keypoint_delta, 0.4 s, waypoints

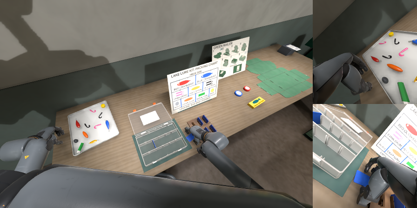R 230 729 257, 0 100 0, -42 0 91, 28, tips 17 16 107, 27 77 109, 6 44 75, -13 41 66. L -545 631 218, -2 100 4, 40 4 -91, 34, tips 17 -21 123, 26 -72 124, 6 -72 124, -13 -40 66. Base. Head 6 54. Camera 729, 0 81 58, 100 0 0

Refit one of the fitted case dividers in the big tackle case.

R500504500502500496499500504t500500500i500500500m500500500r500500500 L500500500498500504501500496t500500500i500500500m500500500r500500500 B500500500
